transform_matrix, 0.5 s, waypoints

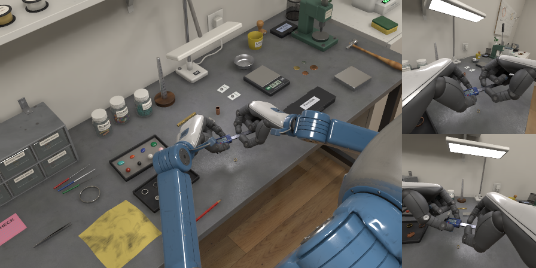R 672 -92 85, 46 41 -79, 88 -36 32, 0, tips 24 51 154, 26 78 157, 9 64 89, -14 61 79, -31 60 72. L 691 -39 89, -14 -68 -72, -87 43 -24, 9, tips 22 -45 176, 22 -88 178, 10 -63 91, -14 -59 81, -31 -59 73. Camera -69 600 1102, 57 -42 -70, -65 -76 -7
right matrix: 0.150 0.877 0.457 0.672 0.838 -0.358 0.412 -0.092 0.524 0.321 -0.789 0.085; gripper: 0.000; thumb: 0.024 0.051 0.154; index: 0.026 0.078 0.157; middle: 0.009 0.064 0.089; ring: -0.014 0.061 0.079; little: -0.031 0.060 0.072
left matrix: -0.467 -0.873 -0.141 0.691 -0.591 0.427 -0.684 -0.039 0.658 -0.236 -0.716 0.089; gripper: 0.009; thumb: 0.022 -0.045 0.176; index: 0.022 -0.088 0.178; middle: 0.010 -0.063 0.091; ring: -0.014 -0.059 0.081; little: -0.031 -0.059 0.073

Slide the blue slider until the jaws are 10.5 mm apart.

right matrix: 0.151 0.876 0.457 0.672 0.838 -0.359 0.411 -0.092 0.525 0.321 -0.788 0.085; thumb: 0.026 0.062 0.149; index: 0.028 0.066 0.151; middle: 0.009 0.063 0.089; ring: -0.014 0.060 0.079; little: -0.030 0.059 0.072
left matrix: -0.467 -0.873 -0.142 0.689 -0.591 0.427 -0.684 -0.044 0.658 -0.236 -0.715 0.090; gripper: 0.000; thumb: 0.022 -0.054 0.174; index: 0.023 -0.077 0.175; middle: 0.009 -0.063 0.090; ring: -0.014 -0.061 0.079; little: -0.030 -0.059 0.073
